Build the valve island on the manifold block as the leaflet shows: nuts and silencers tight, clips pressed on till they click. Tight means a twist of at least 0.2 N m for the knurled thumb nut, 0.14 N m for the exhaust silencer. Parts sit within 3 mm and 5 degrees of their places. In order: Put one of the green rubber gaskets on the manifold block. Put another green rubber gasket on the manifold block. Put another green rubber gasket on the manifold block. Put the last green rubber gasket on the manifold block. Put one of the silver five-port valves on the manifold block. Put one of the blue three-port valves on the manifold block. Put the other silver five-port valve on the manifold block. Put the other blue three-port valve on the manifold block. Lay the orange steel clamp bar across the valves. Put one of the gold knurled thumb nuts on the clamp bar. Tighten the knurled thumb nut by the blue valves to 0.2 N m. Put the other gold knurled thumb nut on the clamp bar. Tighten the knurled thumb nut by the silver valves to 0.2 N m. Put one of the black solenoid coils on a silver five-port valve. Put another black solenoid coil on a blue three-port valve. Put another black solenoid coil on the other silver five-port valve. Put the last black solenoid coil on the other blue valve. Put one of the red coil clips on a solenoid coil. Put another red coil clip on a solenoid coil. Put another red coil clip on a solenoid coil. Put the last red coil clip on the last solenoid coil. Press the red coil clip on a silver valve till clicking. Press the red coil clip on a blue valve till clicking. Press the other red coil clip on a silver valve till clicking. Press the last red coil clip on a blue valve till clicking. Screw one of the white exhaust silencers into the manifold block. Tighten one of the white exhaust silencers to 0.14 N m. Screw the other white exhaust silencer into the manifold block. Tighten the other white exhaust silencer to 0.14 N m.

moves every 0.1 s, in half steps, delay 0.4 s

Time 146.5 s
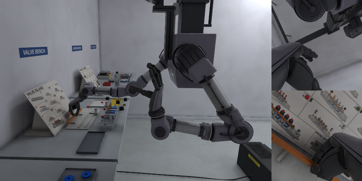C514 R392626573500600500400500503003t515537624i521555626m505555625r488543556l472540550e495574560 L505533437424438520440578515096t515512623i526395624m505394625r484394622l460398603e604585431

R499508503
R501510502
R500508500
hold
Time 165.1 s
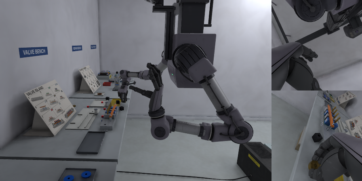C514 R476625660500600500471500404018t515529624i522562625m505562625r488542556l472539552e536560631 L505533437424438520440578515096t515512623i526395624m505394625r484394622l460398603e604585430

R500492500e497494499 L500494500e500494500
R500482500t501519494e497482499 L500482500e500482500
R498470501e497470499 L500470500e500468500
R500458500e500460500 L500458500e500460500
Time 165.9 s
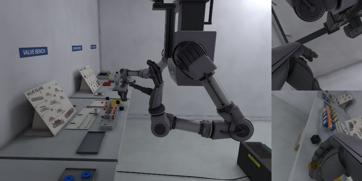C514 R476621660501600500471501404018t515529624i522562625m505562625r488543555l472540551e536556631 L505529437424438520440578515096t515512623i526395624m505394625r484394622l460398603e604582430

R500462500e499460498 L500462500e501460502
R500460500e499460498 L500460500e501460502
R500460500e500460500 L500458500e500460500
R500460500e500460500 L500458500e500460500
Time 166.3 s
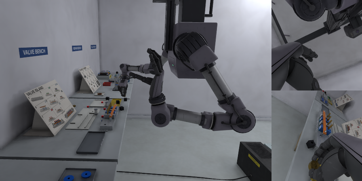C514 R475610660501600500471501404018t515529624i522562625m505562625r488543555l472540551e537546632 L505518437424438520440578515096t515512623i526395624m505394625r484394622l460398603e604572430

R500460500e500460500 L500462500e500460500
R500460500e500460500 L500460500e500460500
R500460500e500460500 L500460500e500460500
R500462500e500462500 L500462500e500462500
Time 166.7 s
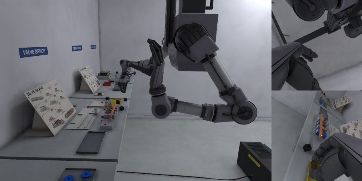C514 R475602660500600500471501404018t515529624i522562625m505562625r488543555l472540551e537538632 L505509437424438519440578515096t515512623i526395624m505394625r484394622l460398603e604563430

R502462499e500462500 L500464500e499462503
R500466500e496462497 L500468500e500460504
R500478500e492470493 L500478500e501466506
R499488498e494484497 L500488500e500482504
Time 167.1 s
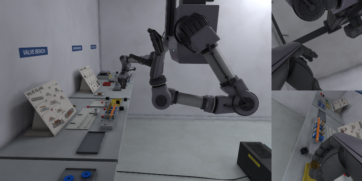C514 R475593660500600500471501404018t515529624i522562625m505562625r488543555l472540551e537529632 L505500437424438520440578515096t515512623i526395624m505394625r484394622l460398603e604555430

R500496500
hold
hold
hold
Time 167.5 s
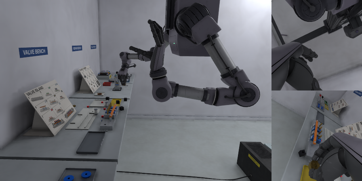C514 R476586660500600500471500404018t515529624i522562625m505562625r488543555l472540551e536521631 L505494437424438520440578515096t515512623i526395624m505394625r484394622l460398603e604546430

hold
B496498507
B488494522
B480488540
B474483553
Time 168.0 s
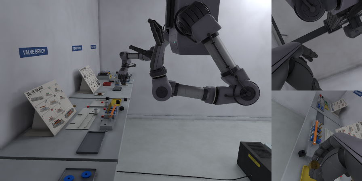C514 R476586660500600500471500404018t515529624i522562625m505562625r488543555l472540551e536520631 L505493437424438520440578515096t515512623i526395624m505394625r484394622l460398603e604546431

B469480561
B468480562
B471481557
B477485546
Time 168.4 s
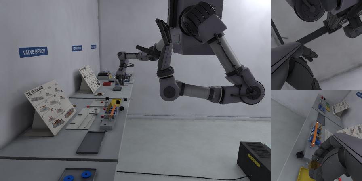C514 R471586656501600500477500403018t515529624i522562625m505562625r488543555l472540551e533520631 L514493435423438515439578511096t515512623i526395624m505394625r484394622l460398603e614546435

B486491529
B494496513
hold
hold
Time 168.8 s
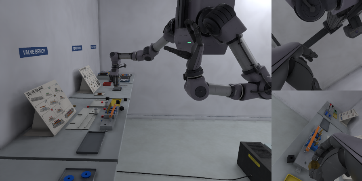C514 R458586644501600500495500400018t515529624i522562625m505562625r488543555l472540551e524520631 L541493435421438500438579500096t515512623i526395624m505394625r484394622l460398603e639546454

hold
hold
R503514485500490500500i499492497m500488494
R506530465500478500500
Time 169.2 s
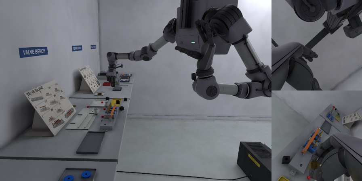C514 R454586641500600501501501400018t515529624i522562625m505562625r488543555l472540551e521520631 L549493437422438496438578496096t515512623i526395624m505394625r484394622l460398603e645546460

R510544447500470500500
R512548443500466500500
R513552440500464500500
R512552439500462500500
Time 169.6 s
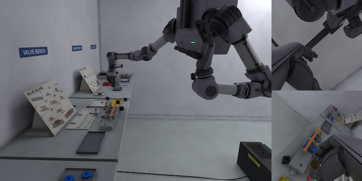C514 R455587640500600501503501400018t515529624i522562625m505562625r488543555l472540551e520521631 L548493437422438496438578497096t515512623i526395624m505394625r484394622l460398603e645546460

R512552439499462498500
R511548441499464498500
R509538454502472499500
R507530467502480499500
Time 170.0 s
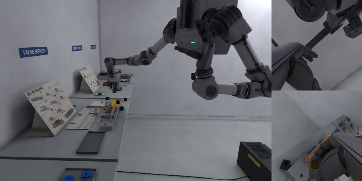C514 R457597628500600500528500404018t515529624i522562625m505562625r488543555l472540551e519529622 L548493436422438496438578497096t515512623i526395624m505394625r484394622l460398603e645546460

R504514482500488500500
hold
hold
hold
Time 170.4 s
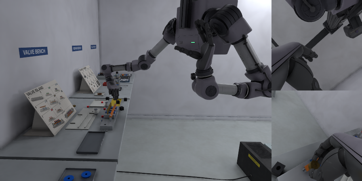C514 R460608615501600500552500415018t515529624i522562625m505562625r488543555l472540551e516536610 L548493436422438496438578496096t515512623i526395624m505394625r484394622l460398603e645546460

hold
hold
R499500503
hold
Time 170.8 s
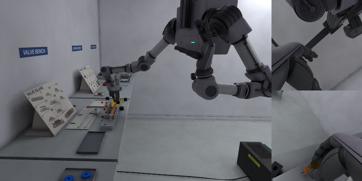C514 R460610613500600500557500418018t515529624i522562625m505562625r488543555l472540551e515537608 L548493436422438496438578496096t515512623i526395624m505394625r484394622l460398603e645546460

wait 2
R500508500498500501500
R501516497
R501516497498500501500
R499512498
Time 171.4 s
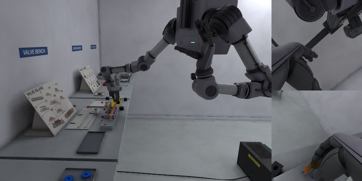C514 R460610613501600500557500418018t515529624i522562625m505562625r488543555l472540551e515537608 L548493436422438496438578496096t515512623i526395624m505394625r484394622l460398603e645546460

R498508501
R500508500
hold
hold
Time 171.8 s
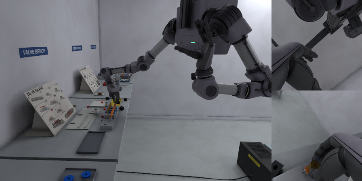C514 R460612613500600499557499418018t515529624i522562625m505562625r488543555l472540551e514537607 L548493436422438496438578496096t515512623i526395624m505394625r484394622l460398603e645546460

hold
R498500501500506500500
R496500502502512499500
R496500502502522499500
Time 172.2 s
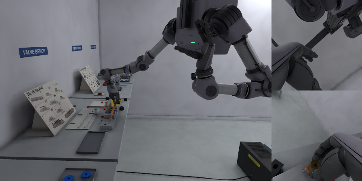C514 R460614613500600499557499418018t515529624i522562625m505562625r488543555l472540551e512536605 L548493436422438496438578496096t515512623i526395624m505394625r484394622l460398603e645546460

R496500502503532501500
R496502502503546501500
R496502502501564502500
R496502505501584502500
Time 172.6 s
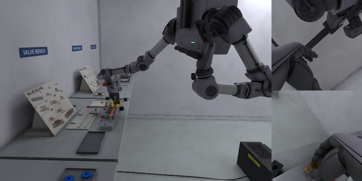C514 R460614613500600499553499415018t515529624i522562625m505563625r488543555l472540551e513537606 L548493436422438496438578496096t515512623i526395624m505394625r484394622l460398603e645546460

R497500504499600503500
R497500504499606503500
R497502504501606502500
R497502504501598502500
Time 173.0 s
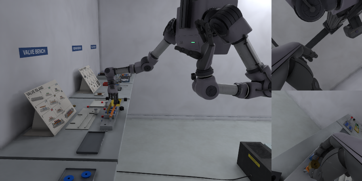C514 R460614613501600501521501402018t515530624i522563625m505563625r488543555l472540551e523539615 L548493436422438496438578496096t515512623i526395624m505394625r484394622l460398603e645546460

R498502505499590503500
R500502504500586504500
R499500503502586504500
R499500503501586502500
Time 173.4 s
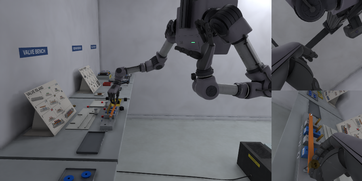C514 R460614613502600501447502415018t516530624i522563625m505562625r488543555l472540551e545537629 L548493436422438496438578496096t515512623i526395624m505394625r484394622l460398603e645546460

R499500503501592502500
R499500503501596502500
R499500503503604501500t499519494
R499500503503608501500
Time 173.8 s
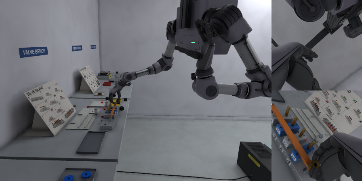C514 R460614613501600500406501466018t516530624i522563625m505562625r488543555l472540551e559541628 L548493436422438496438578496096t515512623i526395624m505394625r484394622l460398603e645546460

R499500503503608501500
R500500504503606501500
R499500503502604499500
R501500502502604499500
